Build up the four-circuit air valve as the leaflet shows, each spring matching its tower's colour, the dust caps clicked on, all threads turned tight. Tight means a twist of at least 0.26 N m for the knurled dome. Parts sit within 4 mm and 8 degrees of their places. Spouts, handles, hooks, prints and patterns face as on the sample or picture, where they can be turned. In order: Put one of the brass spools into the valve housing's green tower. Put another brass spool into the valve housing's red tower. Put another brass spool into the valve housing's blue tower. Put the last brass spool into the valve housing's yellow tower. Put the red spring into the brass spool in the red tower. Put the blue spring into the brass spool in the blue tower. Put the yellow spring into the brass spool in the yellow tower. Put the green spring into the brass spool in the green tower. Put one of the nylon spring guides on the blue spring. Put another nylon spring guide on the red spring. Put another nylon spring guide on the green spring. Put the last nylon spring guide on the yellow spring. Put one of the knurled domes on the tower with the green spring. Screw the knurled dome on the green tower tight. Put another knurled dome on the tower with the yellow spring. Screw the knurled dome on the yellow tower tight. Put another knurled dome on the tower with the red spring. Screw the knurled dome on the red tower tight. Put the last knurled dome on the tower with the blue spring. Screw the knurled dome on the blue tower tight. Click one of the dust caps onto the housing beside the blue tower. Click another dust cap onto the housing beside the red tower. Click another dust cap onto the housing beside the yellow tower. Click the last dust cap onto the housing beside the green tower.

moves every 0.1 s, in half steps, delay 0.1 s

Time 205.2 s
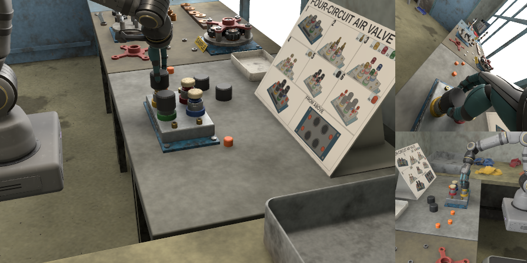C529 R473613517499600500508500600040t512513604i520565605m505565605e400542486

R502512500
R502512500
R500514500
R500514498
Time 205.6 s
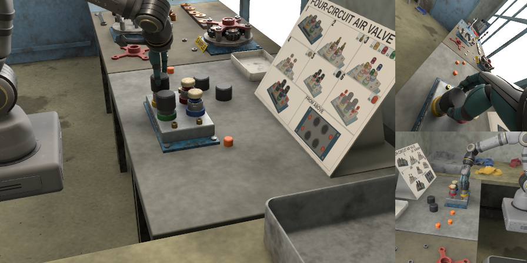C529 R473615517499600500508500600040t512513604i520565605m505565605e401542486

R500514498
R500514498
R500510500
R502506500e500502508
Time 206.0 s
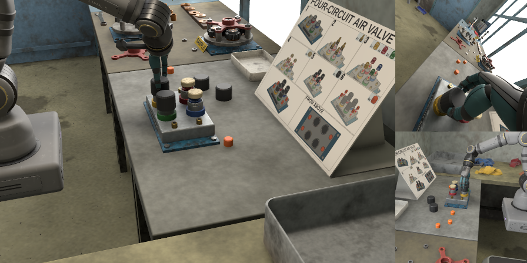C529 R473617517499600500508500600040t512513604i520565605m505565605e402542486

hold
hold
hold
hold
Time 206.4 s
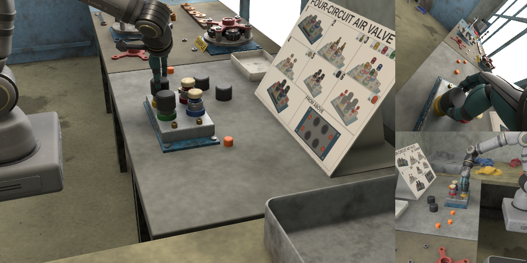C529 R473618517500600500509500600040t512512604i520565605m505565605e402542487

R502502500500516500500t502517497i499491499m500493498
R502502500500538500500t502520496i499490498m500492498
R502504500500572500500m499491498
R502504500500600500500
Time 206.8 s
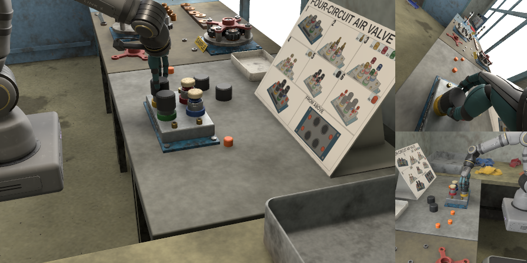C529 R473618517500600500521500598039t513513604i520565605m505564605e400542486

R502504500500614500500
R502504498500612500500
R502504498500606498500
R502502500500596498500
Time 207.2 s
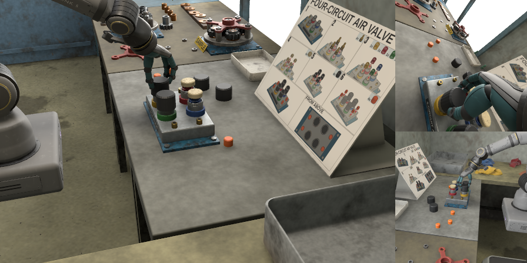C529 R473618517499600499574502567039t512513604i520565605m504564605e388540482

R502502500500590498500
R502504500500588498500
R502504500500592498500
R504504501500594498500
